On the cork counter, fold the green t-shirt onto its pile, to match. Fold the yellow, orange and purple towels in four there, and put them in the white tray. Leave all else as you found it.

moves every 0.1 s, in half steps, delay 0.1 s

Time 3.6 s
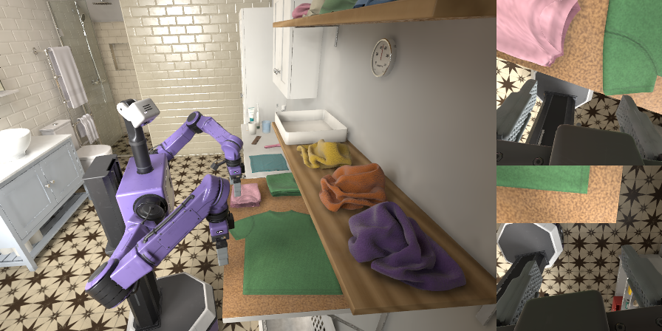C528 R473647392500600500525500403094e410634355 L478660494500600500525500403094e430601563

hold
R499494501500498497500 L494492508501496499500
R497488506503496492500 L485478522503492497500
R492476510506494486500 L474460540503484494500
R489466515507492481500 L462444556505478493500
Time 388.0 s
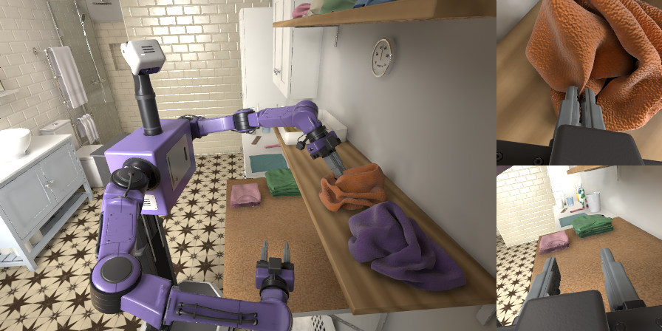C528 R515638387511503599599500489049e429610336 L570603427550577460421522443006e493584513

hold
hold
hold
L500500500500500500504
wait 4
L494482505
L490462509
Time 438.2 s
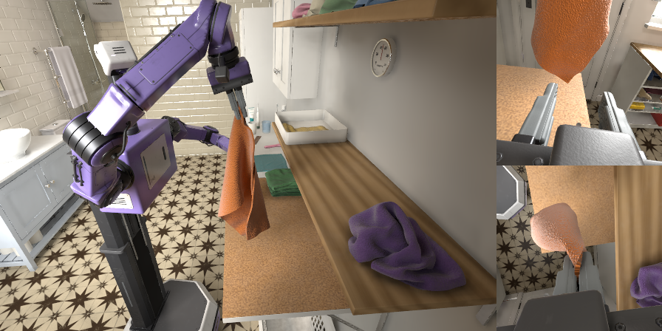C528 R493548410521596519596476515007e420545371 L487642465493518402400499507049e439627584

hold
hold
hold
hold
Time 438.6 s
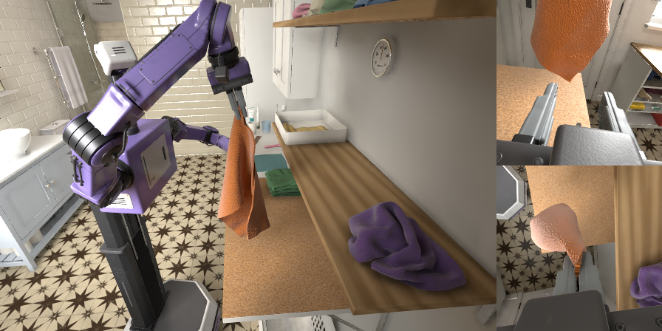C528 R493548410521596519596476515007e420545371 L487642465493518402400499507049e439627584

hold
hold
hold
hold
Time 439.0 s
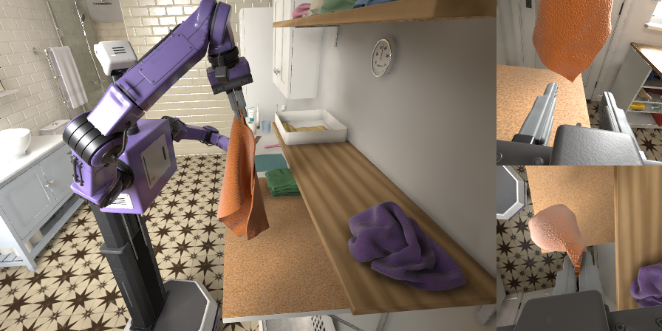C528 R493548410521596519596476515007e420545371 L487642465493518402400499507049e439627584

hold
hold
hold
hold
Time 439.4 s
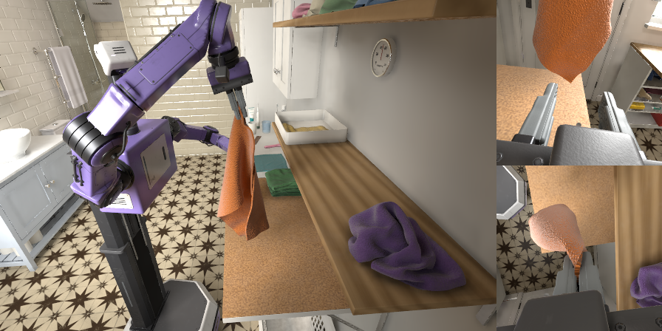C528 R493548410521596519596476515007e420545371 L487642465493518402400499507049e439627584

hold
hold
hold
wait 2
R500498500497494497500
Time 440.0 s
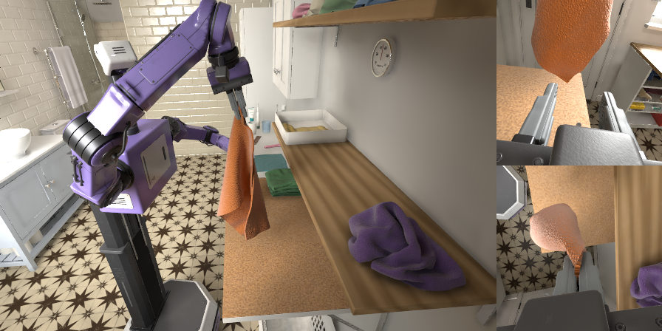C528 R493548410521596519596476515007e420545371 L487642465493518402400499507049e439627584

R500498500493486493500e506508495
R500500500489476488500
R500500500486468488500
R501500499485464486500
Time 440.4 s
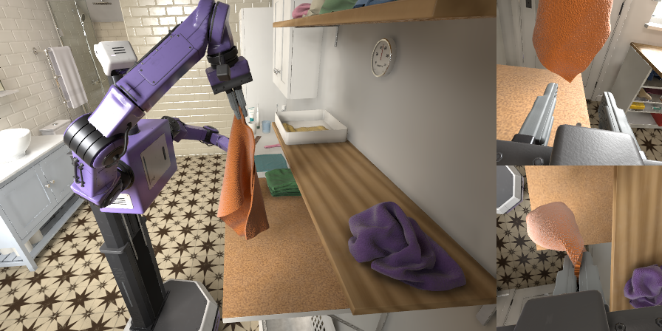C528 R493548410523596517594473523007e421546370 L487642465493518402400499507049e439627584

R501498499485464486500
R501498501487464485500
R501498501485464484500
R501498501484464485500
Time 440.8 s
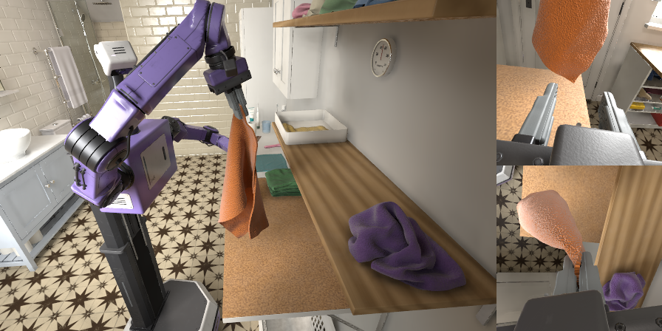C528 R494548410528595514582468547007e422548368 L487642465493518402400499507049e439627584

R501500501484464485500
R501500501485464486500e511518488
R501498501487464485500
R501498501485464486500
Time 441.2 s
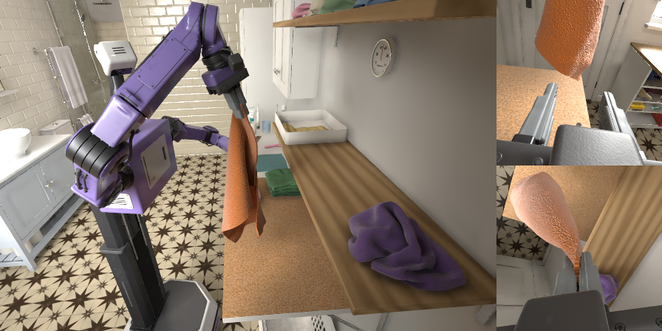C528 R494547410534593512568467565007e423550367 L487642465493518402400499507049e439627584

R501498501484464485500
R501498501484464485500
R501498501485464484500
R501498501487464485500
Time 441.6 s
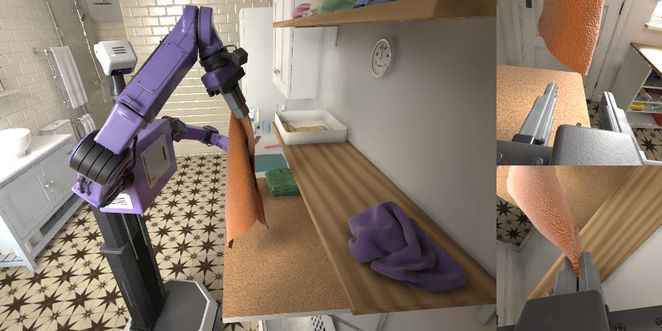C528 R494547410539591512549469581007e424553365 L487642465493518402400499507049e439627584

R501500501485464486500
R501500501485464486500e513524491
R501498504485464486500
R501498504487464485500
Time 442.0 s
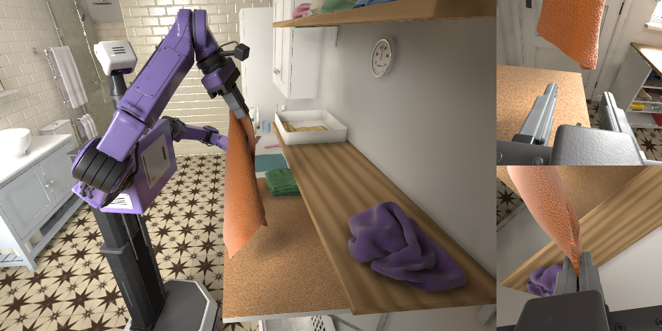C528 R495547411545589513527473593007e426557363 L487642464493518402400499507049e439627584

R501498504484464485500
R501498501484464485500
R501498501484464485500
R501498501487464485500
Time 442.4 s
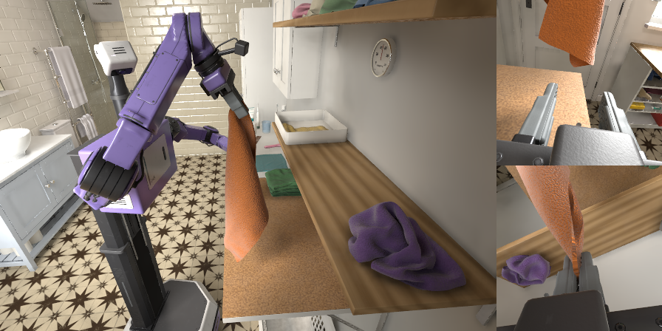C528 R495547411550585515500482598007e428562361 L487642465493518402400499507049e439627584

R500498503485464486500
R500498503485464486500
R500498506485464486500
R500498506487464485500
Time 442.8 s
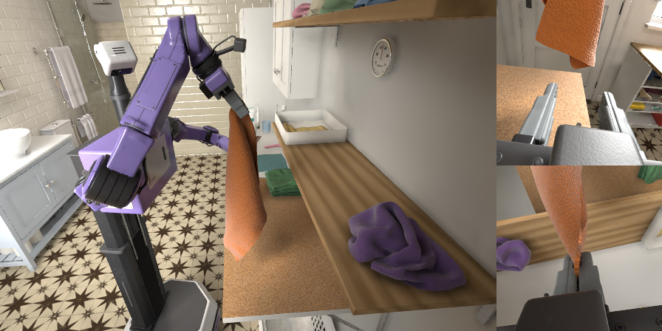C528 R495547412554582519477492597007e430565359 L487642465493518402400499507049e439627584

R501498504487464485500e503516492
R500500503486468488500
R500500503489476491500e491502490
R499500501495486494500 Le497508497
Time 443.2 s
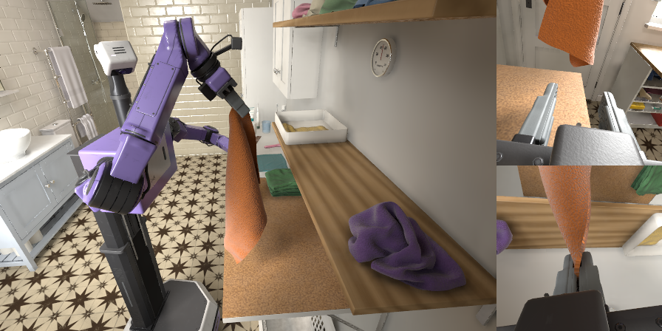C528 R495546412556579524459502591007e430567358 L487642465493518402400499507049e439627584

hold
hold
hold
hold
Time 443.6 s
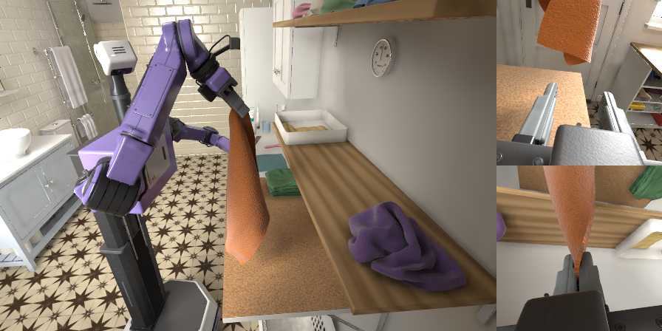C528 R495546412557578525454505588007e429567357 L487642465493518402400499507049e439628584

hold
hold
hold
hold
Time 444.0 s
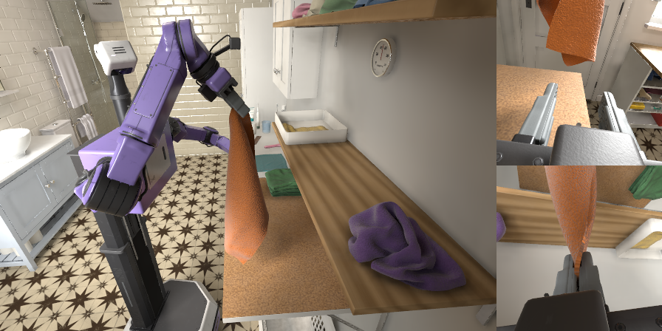C528 R495546412557578525454505589007e429567357 L487642465493518402400499507049e439628584

hold
hold
hold
hold
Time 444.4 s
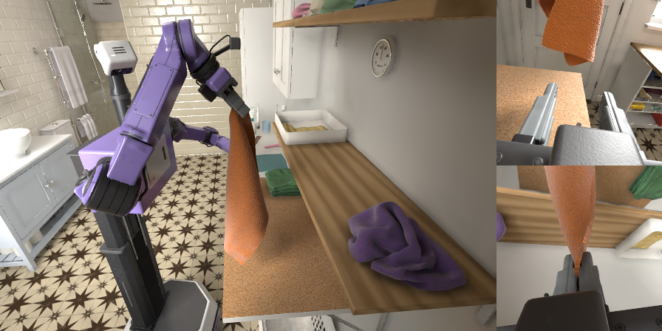C528 R495546412557579525454505589007e429567357 L487642465493518402400499507049e439628584

hold
hold
hold
hold
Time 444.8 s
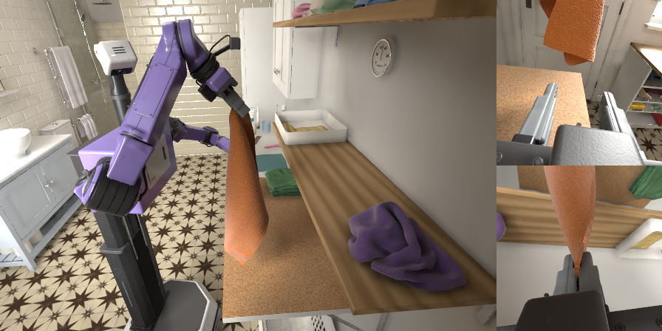C528 R495546412557578525454505589007e429567357 L487642465493518402400499507049e439628584

hold
hold
hold
hold
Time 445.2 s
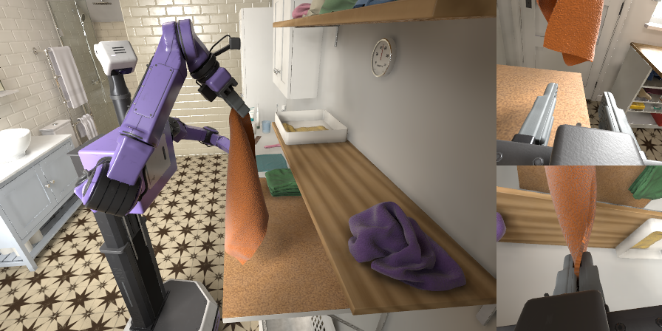C528 R495546412557578525454505589007e429567357 L487642465493518402400499507049e439628584

hold
hold
hold
hold
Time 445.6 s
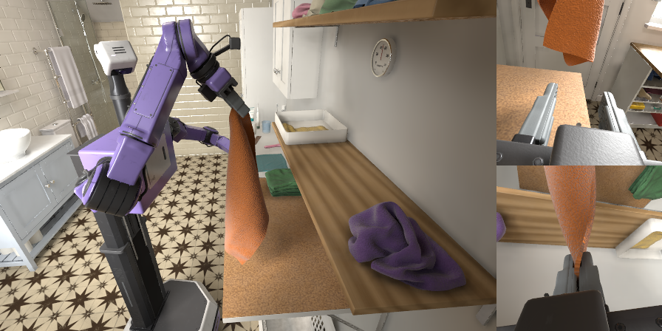C528 R495546412557578525454505589007e429567357 L487642465493518402400499507049e439628584

hold
hold
hold
hold
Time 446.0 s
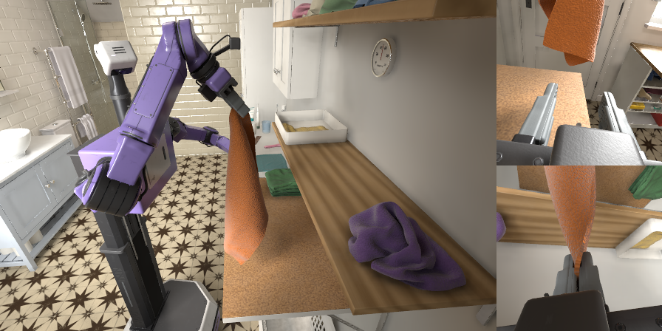C528 R495546412557578525454505589007e429567357 L487642465493518402400499507049e439628584

hold
hold
hold
hold
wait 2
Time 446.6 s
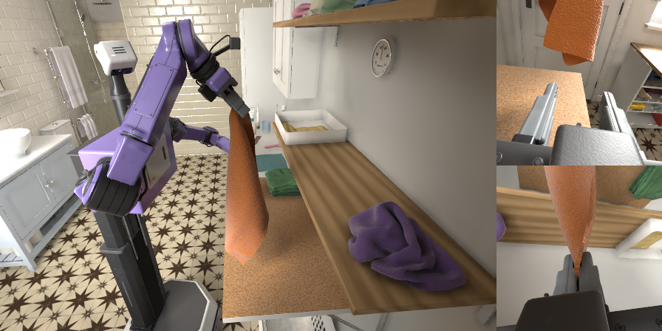C528 R495546412557578525454505589007e429567357 L487642465493518402400499507049e439628584

hold
hold
hold
hold
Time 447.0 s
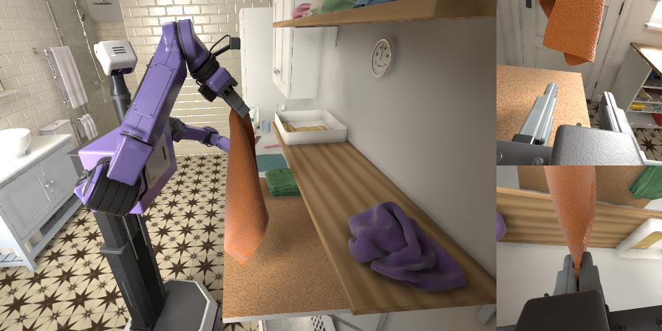C528 R495546412557578525454505589007e429567357 L487642465493518402400499507049e439628584

hold
R499500501500494500500 L500498497500502500496
R499500501500490500500 L502498493
R499500501500484500500 L502496490500504500500
R500500500500480500500 L504498486501506499500
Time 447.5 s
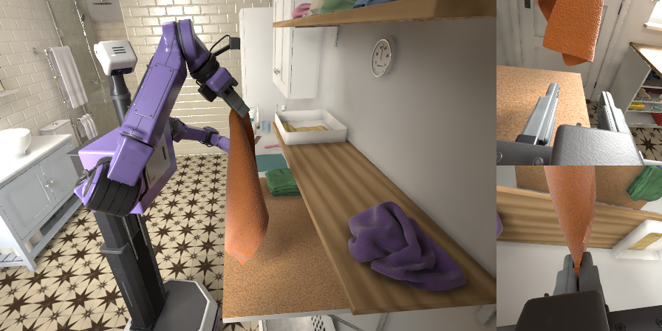C528 R495546413556578527450505587007e429568357 L487641464492518402400499508045e439628583

R499500501500474500500e500504497 L504496486501506499500
R497498503500468500500 L505496485501506499500
R496498501500466500500 L502496485500506500500
R496498501500464500500 L502496485500506500500
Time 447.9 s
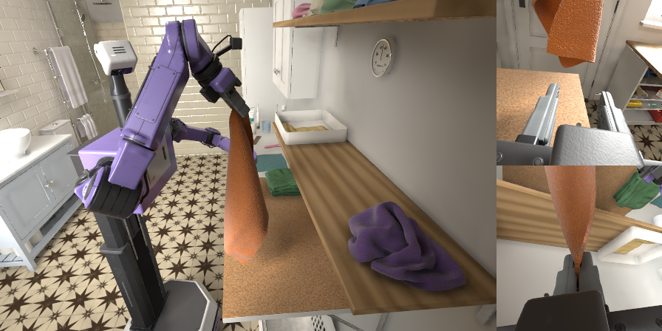C528 R495546413550579536437505577007e430569357 L488641461488518402401500512045e442628581

R499500501500464500500 L502496485500506500500
R499502501500466500500 L504496486501506499500
R497500503500466500500 L504496486501506499500
R497500503500466500500 L504494486501506499500
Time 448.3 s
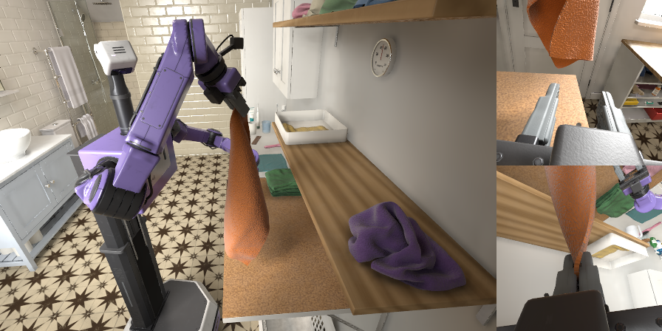C528 R494546413540578547420505560007e432571358 L489640458484519403401500516045e446629577

R497498503500466500500 L502494485500506500500
R497500503500466500500 L502496485500506500500
R497500503500466500500 L502496485500506500500
R499500501500464500500 L504496486503506500500
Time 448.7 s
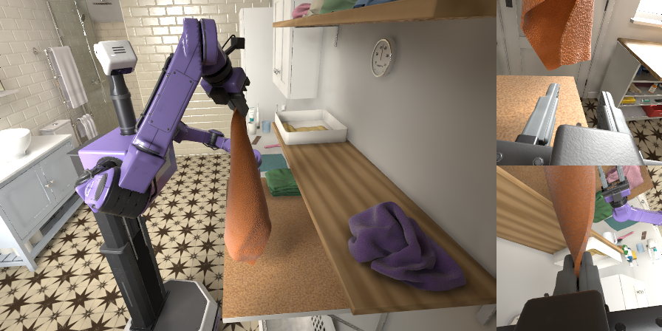C528 R494546414530579554409505542007e434571360 L489639456480519404402500520045e448629575

R499498501500464500500 L504496486503506500500
R497498503500466500500 L504496486501506499500
R497500503500466500500 L504496486500506500500
R497500503500466500500 L502496485500506500500
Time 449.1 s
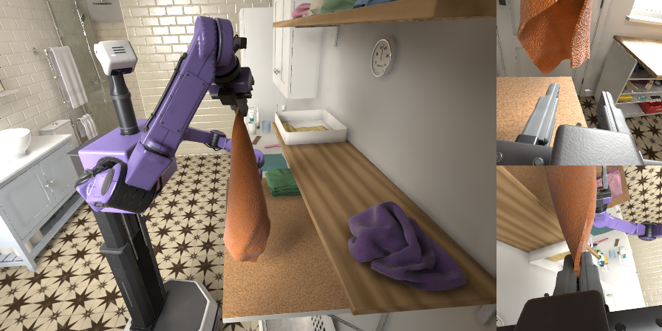C528 R494546414519578559403505524007e435569362 L490639453477520405403500523045e451629572

R497500503500470500500 L502494485500506500500
R499500501500474500500 L502496485501506499500
R499500501500480500500 L503496489
R499498501499484499500 L502496490501504499500
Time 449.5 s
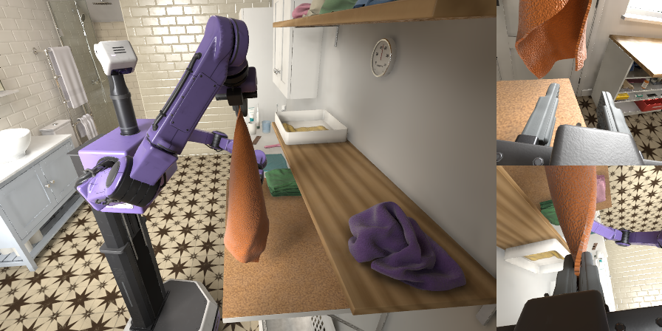C528 R493546414508578562400505506007e437567365 L491638451474520406404500527045e453629569

L500498494500502500500
hold
hold
hold
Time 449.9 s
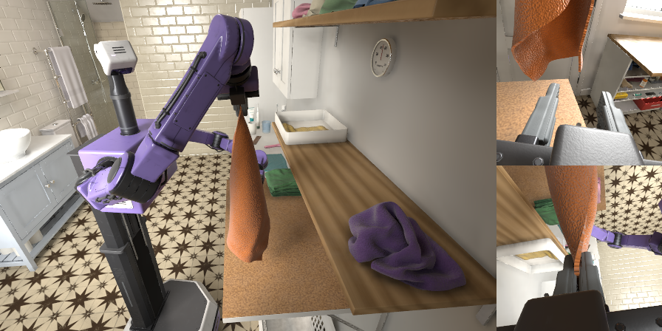C528 R493546414505579562400506501007e437566366 L491638450472520406404500528045e454629567

hold
hold
hold
hold
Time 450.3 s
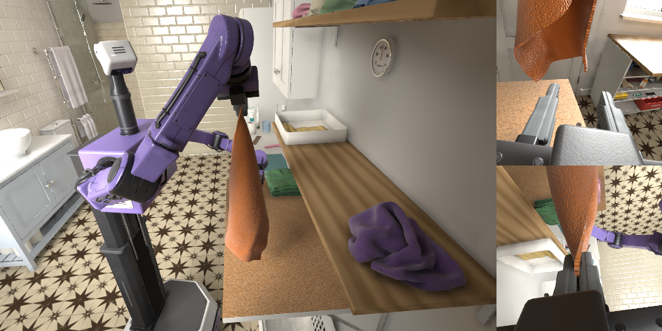C528 R493546414505579562400506501007e437566366 L491638450473520406404500528045e454629567

hold
hold
hold
hold
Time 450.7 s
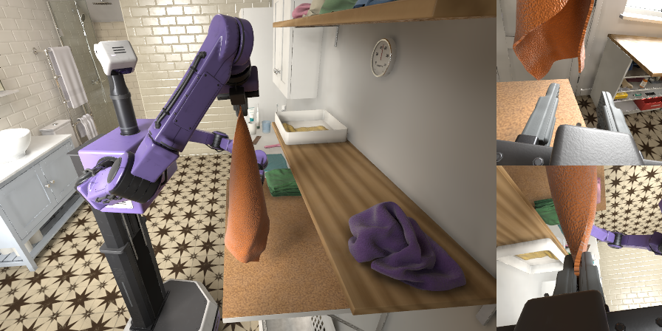C528 R493546414505579561400506501007e437566366 L491638450473520406404500528045e454629567

hold
hold
hold
hold
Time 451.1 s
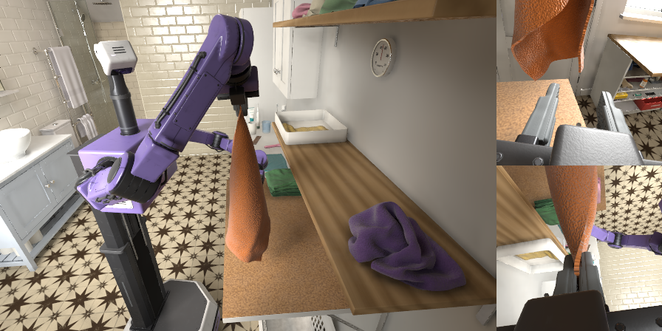C528 R493546414505579562400506501007e437566366 L491638450473520406404500528045e454629567

hold
hold
hold
hold
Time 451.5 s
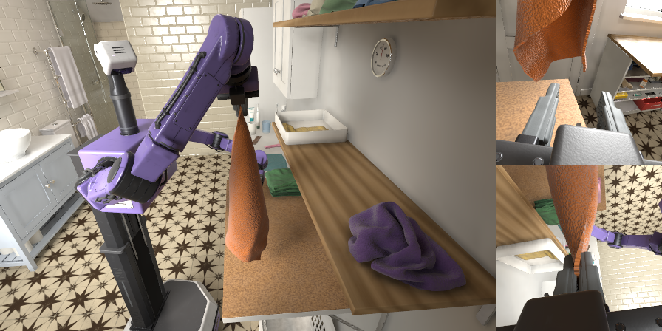C528 R493546414505579562400506501007e437566366 L491638450473520406404500528045e454629567

hold
hold
hold
hold
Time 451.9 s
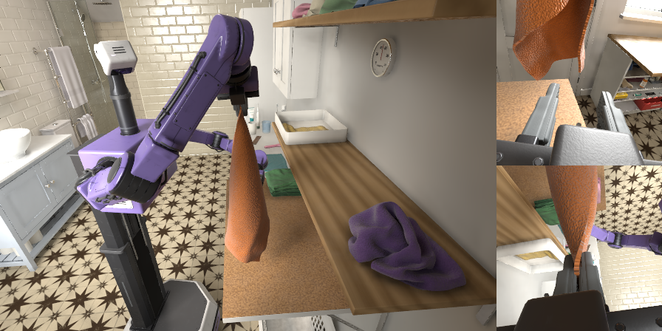C528 R493546414505579562400506501007e437566366 L491638450473520406404500528045e454629567

hold
hold
hold
hold
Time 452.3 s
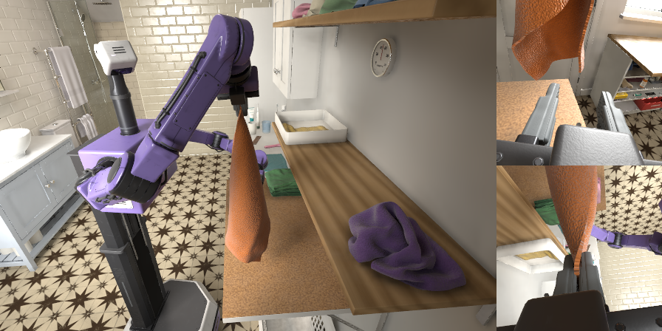C528 R493546414505579562400506501007e437566366 L491638450473520406404500528045e454629567

hold
hold
hold
hold
hold
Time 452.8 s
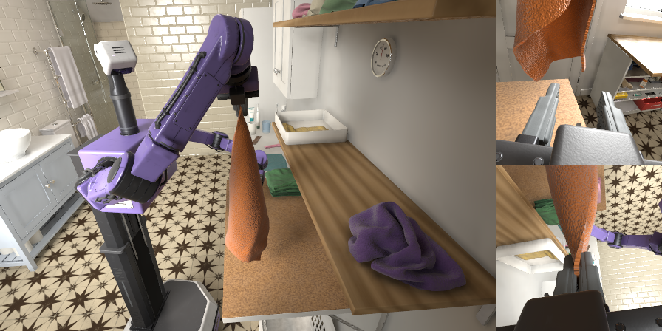C528 R493546414505579562400506501007e437566366 L491638450473520406404500528045e454629567

hold
hold
hold
hold
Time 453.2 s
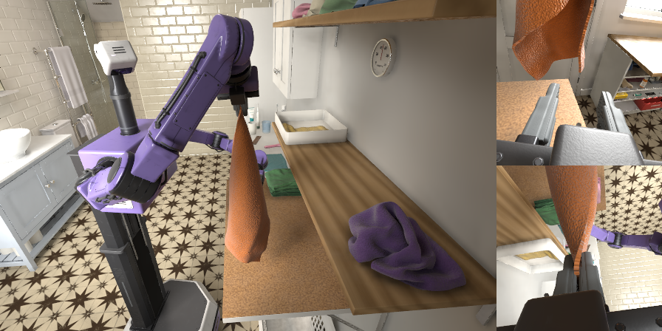C528 R493546414505579562400506501007e437566366 L491638450473520406404500528045e454629567

hold
L496500487
L493502474500502500500
L487504455
L482506444499504501500
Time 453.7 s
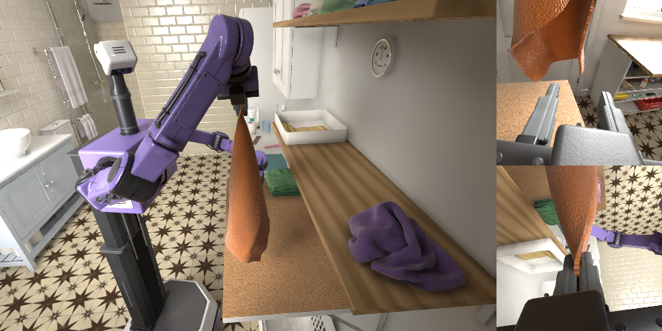C528 R493546414505579561400506501007e437566366 L490638446472520406404500529045e456629565

L478506437499504501500
L478506437
L479508438500502500500
L479508438
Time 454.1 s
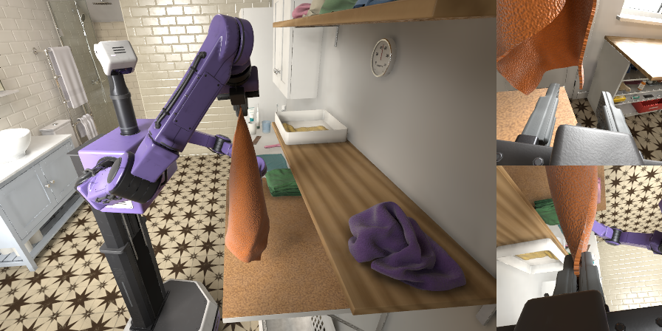C528 R493546414505579561400506501007e437566366 L487639436470520407405500531045e458631559

L478510437
L479512438
L482510447
L485508460
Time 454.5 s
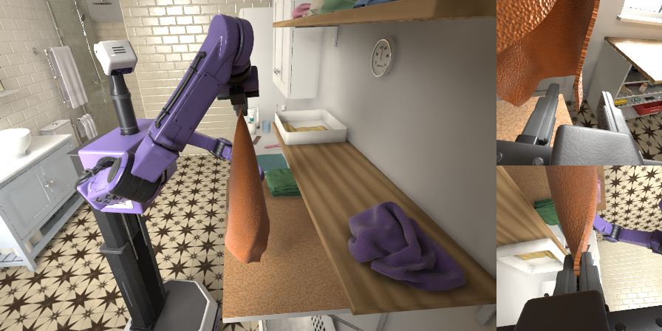C528 R493546414505579561400506501007e437566366 L483641423469519407405500531045e461633549

L491506475
hold
hold
hold
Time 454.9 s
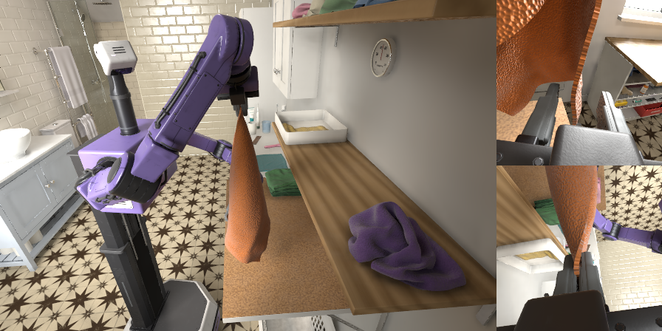C528 R493546414505579562400506501007e437566366 L482642420469520407405500531045e461633547

hold
hold
hold
hold
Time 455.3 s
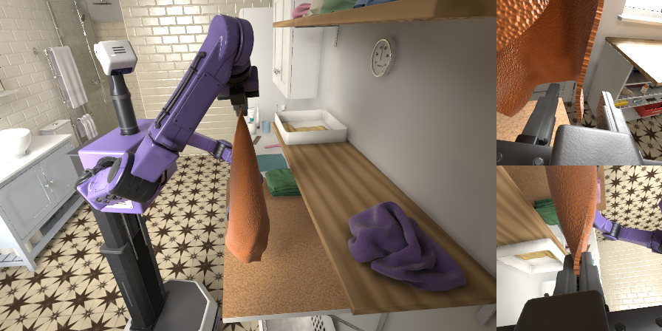C528 R493546414505579562400506501007e437566366 L482642420469520407405500531045e461633547

hold
hold
hold
hold
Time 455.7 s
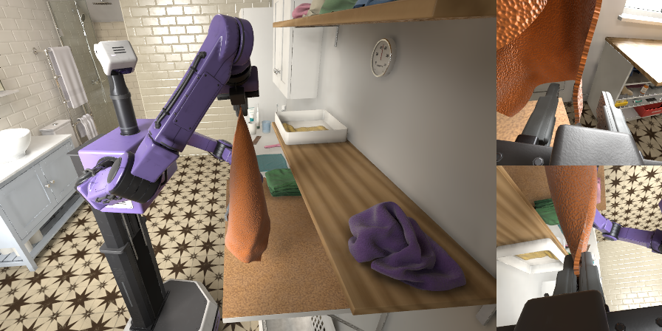C528 R493546414505579562400506501007e437566366 L482642420469520407405500531045e461633547

hold
hold
hold
hold
